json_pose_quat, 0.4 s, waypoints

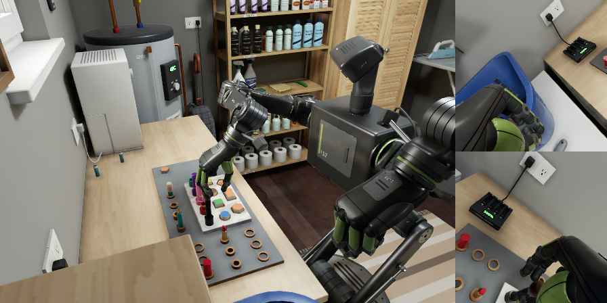R 549 26 176, 0 -1 -100, 99 -11 0, 23, tips 15 28 124, 24 66 125, 6 66 125, -10 41 66, -21 39 60. L 478 421 304, 0 1 -100, -98 19 0, 0, tips 15 -41 123, 24 -49 125, 6 -50 125, -10 -41 61, -22 -40 55. Camera 786 659 674, -34 -80 -49, -91 41 -3
{"right": {"position": [0.549, 0.026, 0.176], "rotation": [0.004, 0.746, 0.666, -0.003], "gripper": 0.023, "thumb": [0.015, 0.028, 0.124], "index": [0.024, 0.066, 0.125], "middle": [0.006, 0.066, 0.125], "ring": [-0.010, 0.041, 0.066], "little": [-0.021, 0.039, 0.060]}, "left": {"position": [0.478, 0.421, 0.304], "rotation": [0.005, -0.636, 0.772, 0.003], "gripper": 0.000, "thumb": [0.015, -0.041, 0.123], "index": [0.024, -0.049, 0.125], "middle": [0.006, -0.050, 0.125], "ring": [-0.010, -0.041, 0.061], "little": [-0.022, -0.040, 0.055]}}

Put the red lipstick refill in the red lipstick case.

{"right": {"position": [0.544, 0.062, 0.118], "rotation": [0.000, 0.824, 0.566, -0.004], "middle": [0.006, 0.067, 0.125]}, "left": {"rotation": [0.006, -0.636, 0.772, 0.004], "thumb": [0.016, -0.044, 0.123], "index": [0.023, -0.049, 0.124], "middle": [0.006, -0.049, 0.124], "little": [-0.021, -0.040, 0.055]}}
